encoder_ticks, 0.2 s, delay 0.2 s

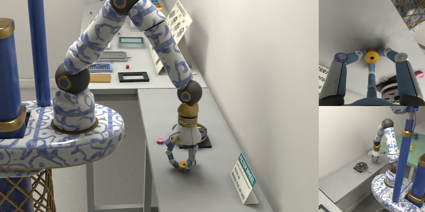R joints 28 28 -1 119 1 33 -134, 410 -193 21, 0 0 -100, -25 97 0, 31, tips 0 -23 146, 21 11 146, -21 12 147. Torso joints 543. Base. Camera 161 -1380 817, 12 89 -44, 99 -12 4
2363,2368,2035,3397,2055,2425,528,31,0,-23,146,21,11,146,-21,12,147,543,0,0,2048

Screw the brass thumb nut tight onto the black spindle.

2357,2322,2060,3396,2034,2476,484,17,0,-11,141,1,2,137,-2,1,137,543,0,0,2048
